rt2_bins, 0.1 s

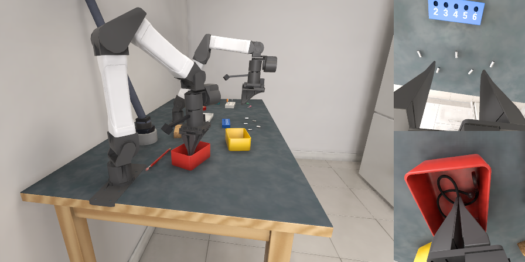R 227 -149 874, 4 3 -100, -95 31 -3, 1. L 398 293 968, -4 -2 -100, 2 100 -2, 75. Camera 372 -773 1171, -18 93 -32, 98 18 -2

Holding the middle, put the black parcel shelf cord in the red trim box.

0 128 128 128 128 128 128 255 128 128 128 128 128 128 0
